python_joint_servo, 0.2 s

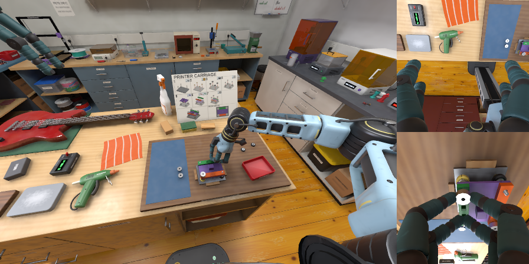R joints 87 54 -99 109 -86 66 54, 448 -146 951, 0 28 -96, -100 2 1, 15, tips 19 -15 131, 19 16 131, -19 6 127, -19 -6 127. L joints 153 30 -139 59 -42 111 -75, 476 303 1351, 0 0 -100, 0 -100 0, 112, tips 19 66 131, 19 -66 131, -19 -66 131, -19 66 131. Torso joints 746. Base. Head -10 45. Camera 134 -14 1449, 69 -12 -71, -17 -98 0
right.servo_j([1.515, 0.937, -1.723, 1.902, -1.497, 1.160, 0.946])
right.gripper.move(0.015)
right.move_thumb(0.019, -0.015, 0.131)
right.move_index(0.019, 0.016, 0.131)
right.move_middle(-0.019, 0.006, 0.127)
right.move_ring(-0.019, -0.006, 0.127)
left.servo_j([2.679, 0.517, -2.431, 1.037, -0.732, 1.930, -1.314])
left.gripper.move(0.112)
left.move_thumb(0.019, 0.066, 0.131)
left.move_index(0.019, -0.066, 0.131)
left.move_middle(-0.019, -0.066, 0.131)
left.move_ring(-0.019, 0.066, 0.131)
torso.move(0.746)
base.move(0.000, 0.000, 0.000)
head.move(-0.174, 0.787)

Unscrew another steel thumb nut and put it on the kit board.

right.servo_j([1.507, 0.846, -1.705, 1.764, -1.359, 1.327, 0.224])
right.gripper.move(0.000)
right.move_thumb(0.019, -0.001, 0.125)
right.move_index(0.019, -0.004, 0.122)
right.move_middle(-0.019, -0.004, 0.123)
right.move_ring(-0.019, 0.004, 0.123)
left.servo_j([2.678, 0.516, -2.431, 1.035, -0.732, 1.931, -1.315])
